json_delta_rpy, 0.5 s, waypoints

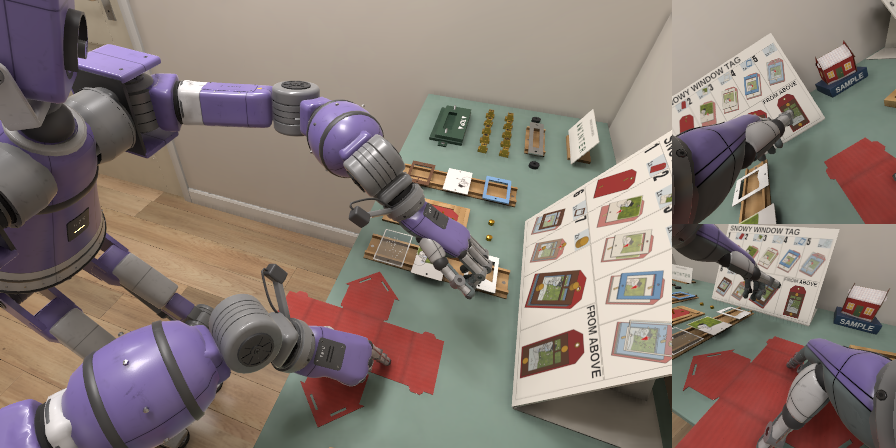R 621 -42 11, -5 43 -90, 99 10 -1, 72, tips 16 -13 123, 16 105 124, 6 43 75, -10 40 66. L 728 93 75, 17 -9 -98, -99 1 -17, 0, tips 64 -95 80, 23 -80 105, 4 -84 111, -13 -79 106. Base. Camera 713 -340 581, -26 68 -69, 93 36 0

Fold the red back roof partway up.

{"right": {"position": {"x": -40.4, "y": 0.8, "z": 28.6}, "rotation": {"roll": 0.1, "pitch": -8.5, "yaw": -0.9}, "grip": 0.73, "thumb": {"thumb_x": -1.6, "thumb_y": 0.3, "thumb_z": -0.1}, "index": {"index_x": -1.0, "index_y": 0.3, "index_z": -0.4}, "middle": {"middle_x": 0.0, "middle_y": 0.0, "middle_z": -0.1}, "ring": {"ring_x": 0.0, "ring_y": 0.0, "ring_z": -0.1}}, "left": {"position": {"x": 20.0, "y": -51.8, "z": -39.0}, "rotation": {"roll": 0.0, "pitch": -0.2, "yaw": 0.2}, "thumb": {"thumb_x": -0.1, "thumb_y": -0.4, "thumb_z": -0.8}, "index": {"index_x": 0.0, "index_y": -0.5, "index_z": 0.7}, "middle": {"middle_x": 0.0, "middle_y": 0.1, "middle_z": 0.0}, "ring": {"ring_x": 0.0, "ring_y": 0.1, "ring_z": 0.0}}, "base": {"forward": 0.0, "left": -0.2, "turn_left": 0.0}}
